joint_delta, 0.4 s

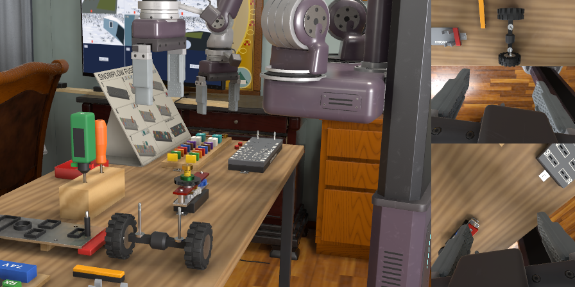R joints -18 9 45 103 2 23 42, 359 -90 199, 0 1 -100, -44 -90 -1, 94. L joints 63 3 21 116 0 40 -62, 200 460 315, -1 0 -100, 0 -100 0, 92. Torso joints 833. Base. Camera -332 1338 461, 43 -88 -22, -90 -44 2

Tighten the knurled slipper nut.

R549492497507484506468500 L500500500500499499501500 B500500500
